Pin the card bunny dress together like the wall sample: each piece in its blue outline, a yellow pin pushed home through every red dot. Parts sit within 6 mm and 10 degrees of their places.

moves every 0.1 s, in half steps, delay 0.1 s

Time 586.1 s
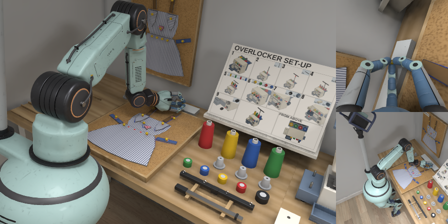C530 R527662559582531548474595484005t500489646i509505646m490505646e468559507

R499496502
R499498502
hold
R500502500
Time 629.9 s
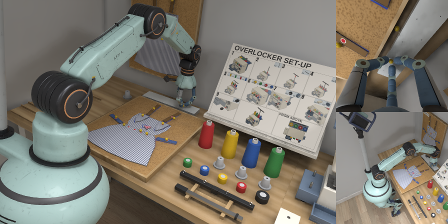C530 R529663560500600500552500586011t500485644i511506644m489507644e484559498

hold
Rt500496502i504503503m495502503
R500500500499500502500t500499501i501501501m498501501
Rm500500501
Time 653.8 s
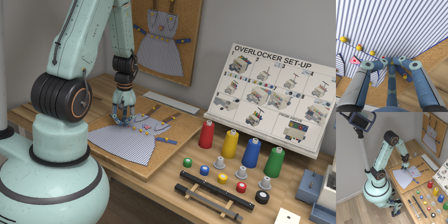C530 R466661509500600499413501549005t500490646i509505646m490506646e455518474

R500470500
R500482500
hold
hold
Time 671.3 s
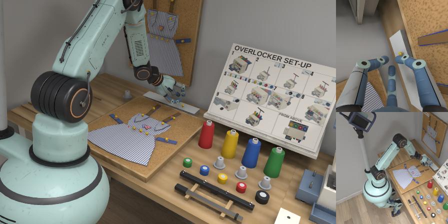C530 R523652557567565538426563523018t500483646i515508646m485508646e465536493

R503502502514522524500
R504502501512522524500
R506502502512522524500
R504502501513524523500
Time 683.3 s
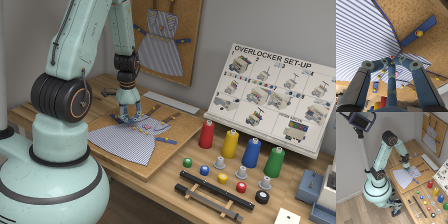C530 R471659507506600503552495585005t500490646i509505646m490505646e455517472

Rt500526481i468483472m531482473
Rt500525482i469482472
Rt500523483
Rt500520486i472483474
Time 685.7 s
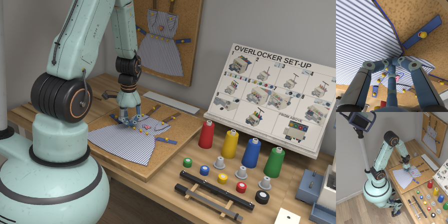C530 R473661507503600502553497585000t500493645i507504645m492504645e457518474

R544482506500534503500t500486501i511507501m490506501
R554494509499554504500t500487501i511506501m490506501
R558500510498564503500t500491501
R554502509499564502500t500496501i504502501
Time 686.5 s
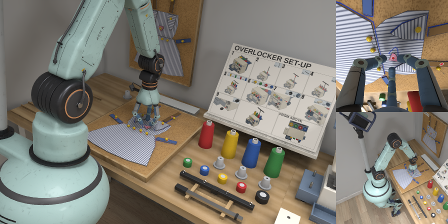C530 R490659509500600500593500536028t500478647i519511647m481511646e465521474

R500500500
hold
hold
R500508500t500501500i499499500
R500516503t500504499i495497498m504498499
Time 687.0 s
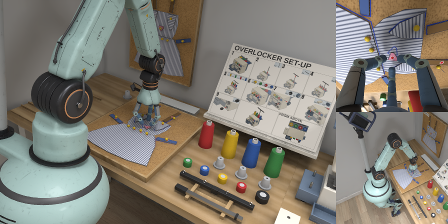C530 R490660509500600500593500536028t500478647i519511647m481511646e465522474

R500518503t500501500i499499500m500501500
R502516501m500500501
R500510500
hold
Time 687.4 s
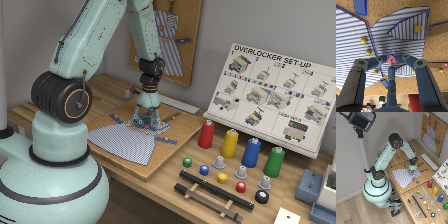C530 R491663510500600500593500536025t500479646i518510647m482511647e467524476

R500500500
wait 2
R500502500
hold
R500502500
R500504500
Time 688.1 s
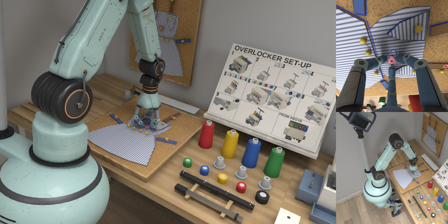C530 R491664510500600500593500536026t500479646i518510647m481511647e467524477

hold
R500502500
R500502500
R500504500
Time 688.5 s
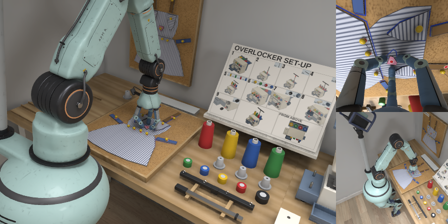C530 R491664510500600500593500536026t500479646i518510647m481511647e467524477

hold
R500502500
R500500500
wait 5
Rt500505500i495498500m505497500
hold
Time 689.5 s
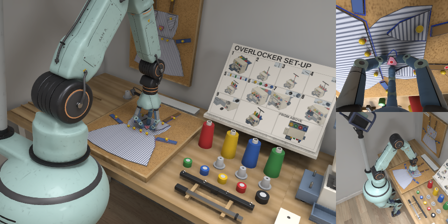C530 R491665510500600500593500536024t500480647i517510647m482510647e467524477

Rt500505500i495497500m505497500
Rt500502499i497498498m504498498
Rt500504498i495497497m506497497
Ri495497497
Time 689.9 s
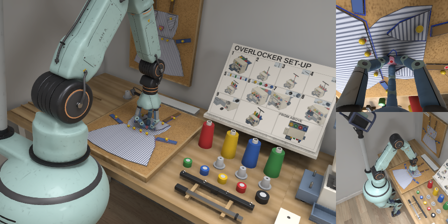C530 R491665510500600500593500536012t500485646i512507645m488507646e467524477

Ri496498499
hold
R499500502500502500500t500501500
R499500502500508500500
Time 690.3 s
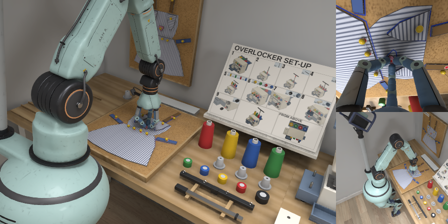C530 R491664510500600500594500535008t500487645i510506645m490506645e467524477

R496500502501514498500m502499499
R495500504500520497500
R494502505498522499500
R495502506500524500500
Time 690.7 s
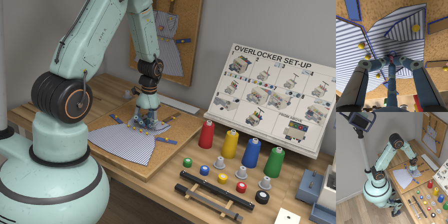C530 R490664510501600500598499522008t500487645i509506645m490506645e467524478

R495500506500524500500
R495500506500524500500
R495502506500522500500
R496502505500520500500
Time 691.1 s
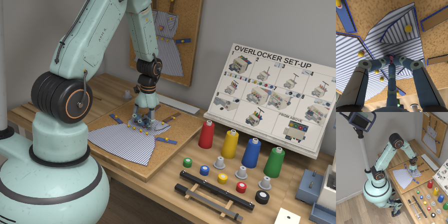C530 R489664512501600500600499505008t500487645i509506645m490506645e466524478

R498500503500514500500
hold
R499502502
hold
hold
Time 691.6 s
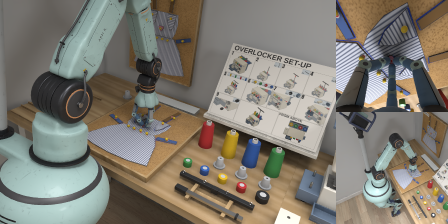C530 R488664512501600500600499498008t500487645i509506645m490506645e466525478

R503500500
R504500498
hold
hold
R500498500t500499500i501500500m501500500
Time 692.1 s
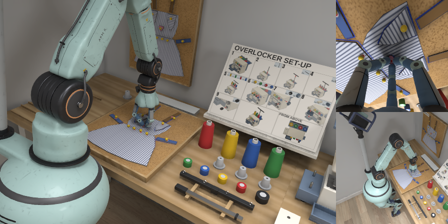C530 R489664512501600500600499498008t500487645i509506645m490506645e466525478

R500494500t500495501i506503501m495503501
R500486500t500491501i510505501m491505501
R500480500t500491501i509505501
R500478500m494503501
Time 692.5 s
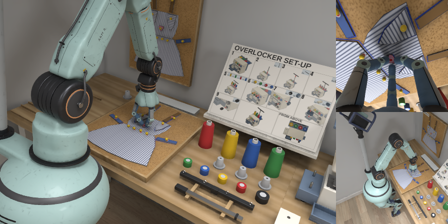C530 R489662512501600500600499498020t500481646i515509646m485509646e465523477

R500482500
R500490500
hold
hold
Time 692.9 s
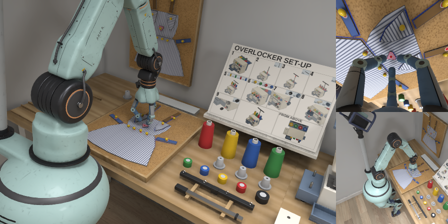C530 R489659512501600500600499498029t500477646i519511646m481511646e464521475

hold
R511492509500502500500t500504500i496498500m504498500
R523486520500508500500
R539492535500524500500t500504500m504498500
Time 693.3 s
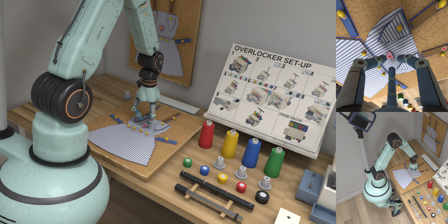C530 R491657514501600500600499496024t500480646i517510646m483510647e464522475

R553502549500540500500t500504500i496498500m504498500
R563508559500548500500t500504500i496498500m504498500
R566508561501552498500t500504500i496498500m504497500
R563508556501552498500t500504500i496498500m504497500
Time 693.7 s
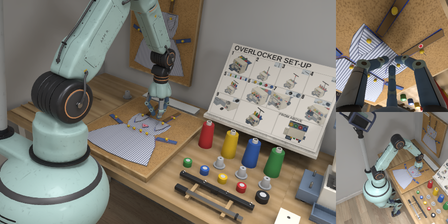C530 R504658526500600500593500462014t500484646i513508646m487507647e471529481

R557508551501548498500t500504500i496498500m504497500
R545506540501536498500t500504500i496497500m505498500
R530504526501522498500t500504500i496497500m505498500
R513502513500512500500t500504500i496497500m505497500
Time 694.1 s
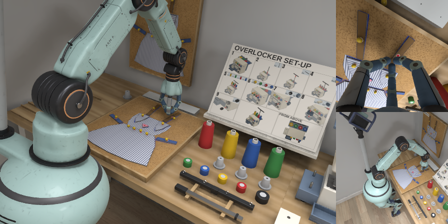C530 R514660535500600500579499438004t500489646i509505647m492505647e476536486

Rt500504500i495498500m504497500
R500506500t500504500i495498499
R500514500t500505500i496498499
R500516500t500504498i494497497m507496496
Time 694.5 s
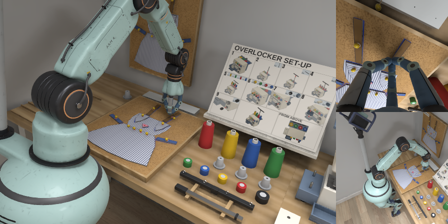C530 R514661535500600500577500437000t500492647i507504648m493504648e477537486

R500514500t500505497i493496496
R500508500
Rm507496496
hold
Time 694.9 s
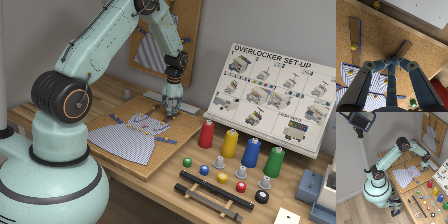C530 R514663535500600500578500437000t500492647i507503647m494503648e477538487

hold
R501500498
R504502495
R506500492
R508500493
R510500493m506496496
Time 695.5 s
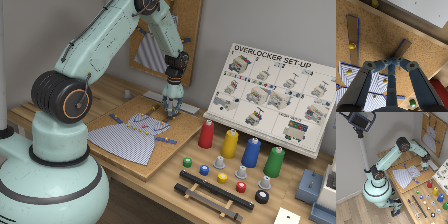C530 R515663534500600500578500437000t500492647i507503647m494503648e478538487

R510500493
R510500490
R511500489t500504498
R513500490i494496497
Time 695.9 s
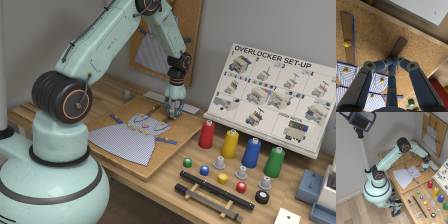C530 R517663532500600500578500437000t500492647i506504647m494503647e479538486

R512500491i495496497m505496497
R512500491
R509500492
R506500495i495497497
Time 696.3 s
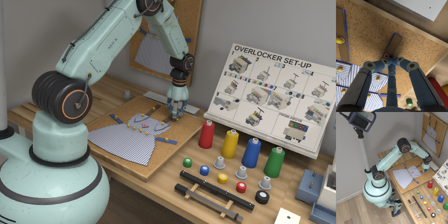C530 R520663530500600500578500437000t500492647i506503647m494503647e480538485

hold
R499496502m505496497
R496490502t500504498
R498484499t500500499i499499498m501499498
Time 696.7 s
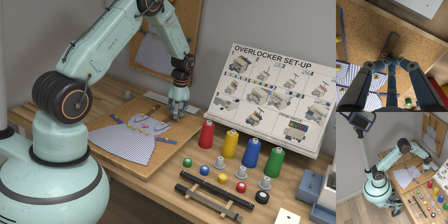C530 R520663530500600500578500437000t500492647i507503647m494503647e480537484

R504478498t500494499i506503499m494503499
R507478498t500490499i510505499m490505499
R505482496t500491500i509505500m490505500
R504488498
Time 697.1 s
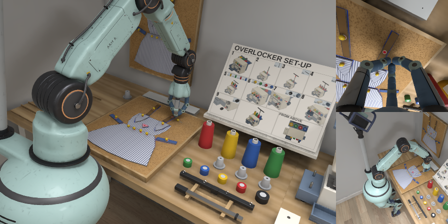C530 R521658529500600500578500437012t500485646i512506646m488506646e479535483

R501496498m497502501
R500500500m500501500
Rt500501500i500501500
hold
Ri499500500
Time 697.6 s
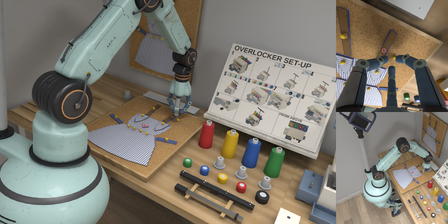C530 R521657529500600500578499437020t500482646i516509647m484509647e479535482

R500502500500498500500m501500500
R502508497500492500500t500503499i495498498m505498498
R506512495500484500500t500501500i499500500m501500500
R506514495500482500500
R505512496500484500500t500499501
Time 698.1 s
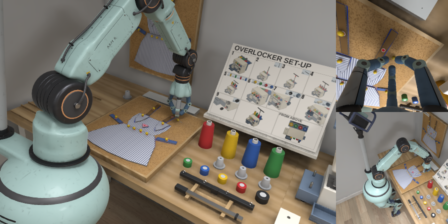C530 R522659529500600500582499443016t500484646i514508646m486508646e480536483

R502508497500490500500
hold
hold
hold
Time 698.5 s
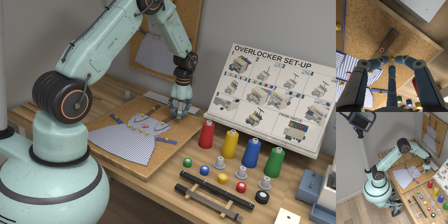C530 R523660528500600500586499448018t500483647i515508646m485509646e480536483

R501512498
R501520498502500501500
R503516500
hold
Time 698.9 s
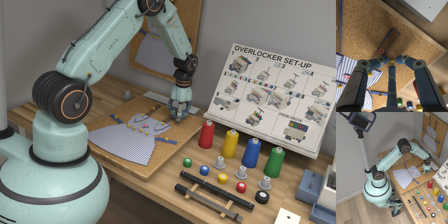C530 R523663528500600500586500448018t500483647i515508646m485509646e482538484

R500500500
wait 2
R500502500
hold
R500504500
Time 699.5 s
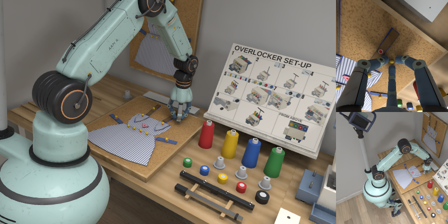C530 R523664528500600500586500448018t500483647i515508646m485509646e482538484

hold
R500504500
hold
R500504500
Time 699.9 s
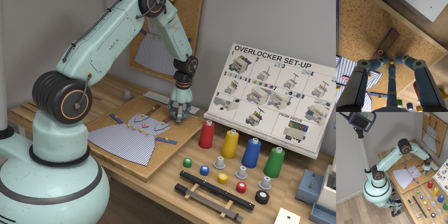C530 R523664528500600500586500448018t500483647i515508646m485509646e482539484

R500504500
R500504500
R500500500
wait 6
R500502500t500505500i496498500m504498500
hold
